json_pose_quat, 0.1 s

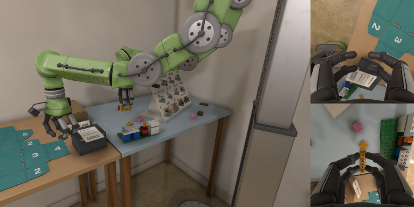R 543 -28 127, 0 0 -100, -81 59 0, 9, tips 18 -11 146, 18 14 145, -18 13 146, -18 -12 145. L 542 367 122, -1 0 -100, 100 -4 -1, 23, tips 19 19 130, 18 -20 130, -18 -19 131, -18 19 131. Base. Camera -9 744 467, 41 -85 -34, -89 -45 3
{"right": {"position": [0.543, -0.028, 0.127], "rotation": [0.001, 0.455, -0.890, 0.000], "gripper": 0.009, "thumb": [0.018, -0.011, 0.146], "index": [0.018, 0.014, 0.145], "middle": [-0.018, 0.013, 0.146], "ring": [-0.018, -0.012, 0.145]}, "left": {"position": [0.542, 0.367, 0.122], "rotation": [0.003, -0.720, -0.694, 0.005], "gripper": 0.023, "thumb": [0.019, 0.019, 0.130], "index": [0.018, -0.020, 0.130], "middle": [-0.018, -0.019, 0.131], "ring": [-0.018, 0.019, 0.131]}, "base": [0.000, 0.000, 0.000]}

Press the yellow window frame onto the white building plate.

{"right": {"position": [0.542, -0.029, 0.127], "rotation": [0.000, 0.455, -0.890, -0.001], "gripper": 0.000, "thumb": [0.018, 0.016, 0.130], "index": [0.018, -0.023, 0.122], "middle": [-0.018, -0.025, 0.121], "ring": [-0.018, 0.025, 0.122]}, "left": {"position": [0.541, 0.366, 0.123], "index": [0.018, -0.019, 0.130], "middle": [-0.018, -0.019, 0.130], "ring": [-0.018, 0.019, 0.130]}, "base": [-0.033, 0.043, 0.030]}
